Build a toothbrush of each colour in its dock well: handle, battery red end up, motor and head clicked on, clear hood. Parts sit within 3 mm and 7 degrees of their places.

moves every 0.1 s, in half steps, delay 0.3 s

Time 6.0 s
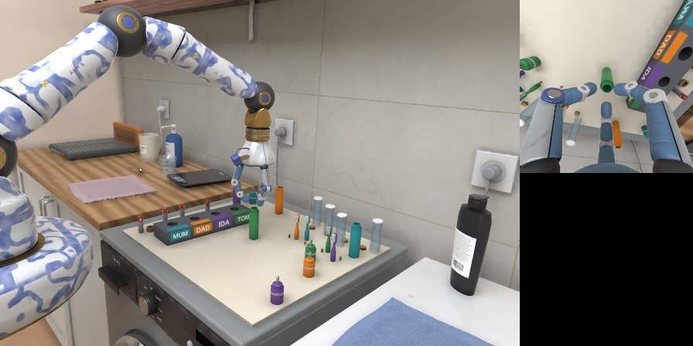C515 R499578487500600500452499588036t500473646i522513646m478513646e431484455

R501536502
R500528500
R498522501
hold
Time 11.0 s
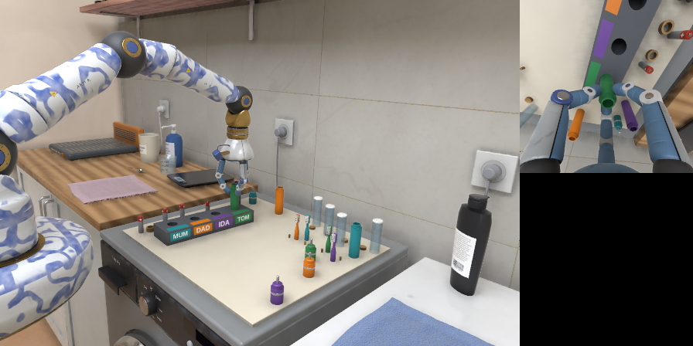C515 R484583518498600502452498588018t500484646i517509646m486508646e426495468

R499510498
R499512498
R500512500
R500512500
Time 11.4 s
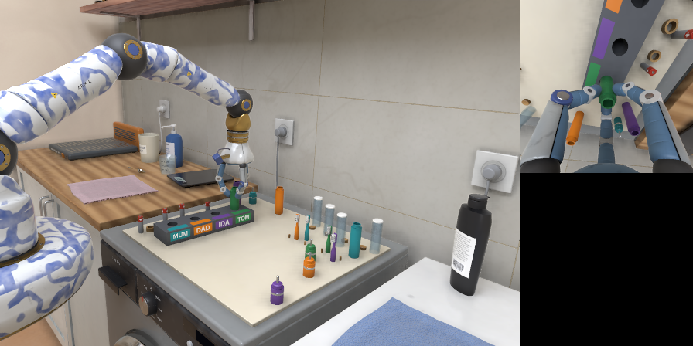C515 R484586518498600502452498588018t500484646i517509646m486508646e426496468

R500510500
R500498500
R500498500
hold
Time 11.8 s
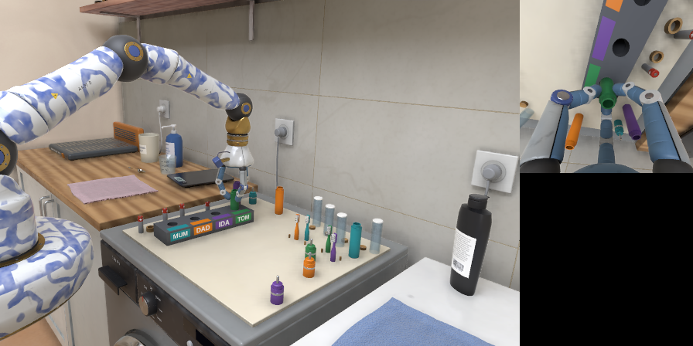C515 R484587518498600502452498588018t500484646i517509646m486508646e426497468

hold
hold
hold
Rt500506498i490495496m509496496
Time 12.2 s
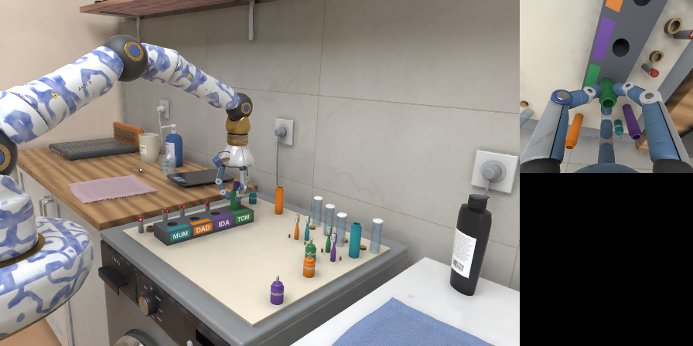C515 R484587518498600502452498588018t500484646i517509646m486508646e426497468

Rt500501499i498499499m502499499
Rt500499500i501500500m499500500
Rt500499500i501501500m499501500
Rt500498500i501501500m499501500
Rt500498500i502501500m498501500
Rt500493500i506503500m493504500
Rt500492500i506504500m492505500
Rt500493500i504503500
hold
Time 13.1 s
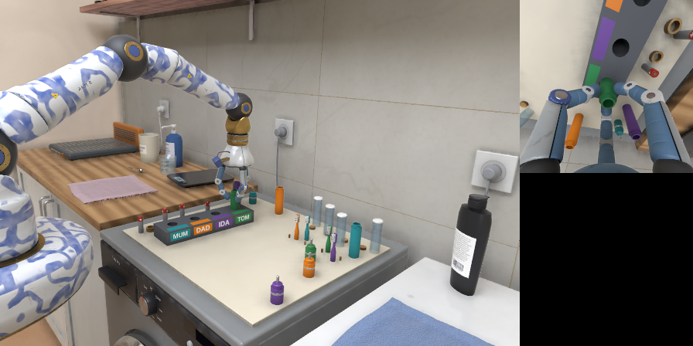C515 R484587518498600502452498588025t500481646i519511647m483510647e426497468

hold
hold
hold
hold
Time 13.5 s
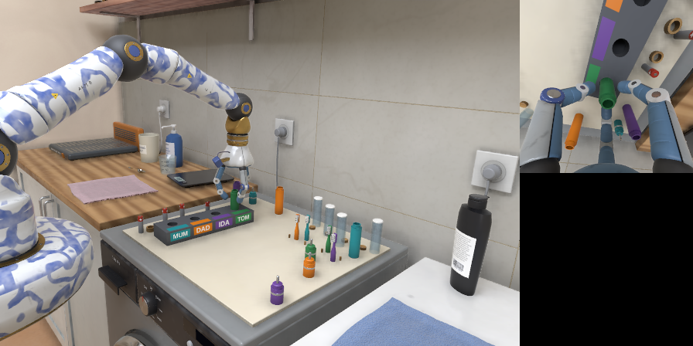C515 R484587518498600502452498588040t500473646i524514647m476514647e426497468

R500484500
R500466500
R499456503
R501456511501500497500
R501462537505498491500
R499470564508494488500
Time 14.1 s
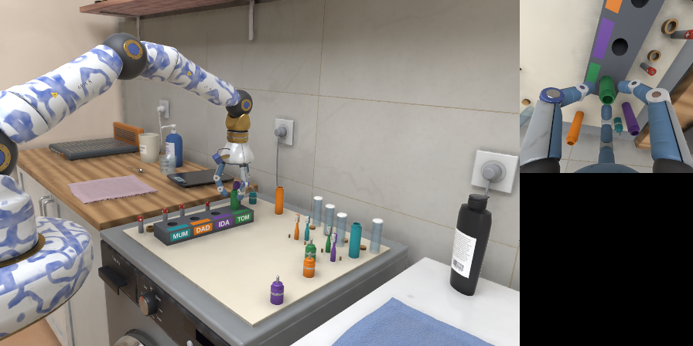C515 R484582518498600502452498588040t500473646i524514647m476514647e426494467

R497480585510494484500
R499490593511494482500
R499500584512494483500
R499510566509494487500
